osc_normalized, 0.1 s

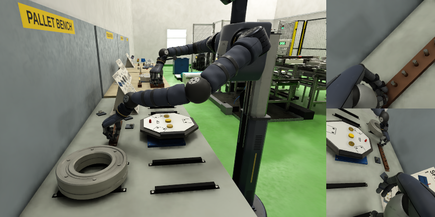R 440 -308 194, -1 0 -100, 58 82 -1, 38, tips 15 20 124, 24 73 126, 6 73 125, -10 40 65, -22 39 59. L 683 171 29, 1 0 -100, -99 14 -1, 1, tips 16 -36 124, 23 -53 126, 6 -52 125, -10 -40 61, -21 -40 55. Base. Camera 496 1029 463, -6 -94 -32, -100 7 0

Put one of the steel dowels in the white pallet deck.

[0.000, 0.000, 0.000, 0.000, 0.000, 0.000, 0.21, 0.000, 0.000, 0.000, 0.000, 0.000, 0.000, 0.000, 0.000, 0.000, 0.000, 0.000, 0.000, 0.000, 0.000, 0.000, 0.001, 0.000, 0.022, 0.000, 0.000, 0.000, 1.00, 0.000, 0.000, 0.000, 0.000, 0.000, 0.000, 0.000, 0.000, 0.000, 0.000, -0.003, -0.006, 0.000, 0.000, 0.000, 0.000, 0.000, 0.000]
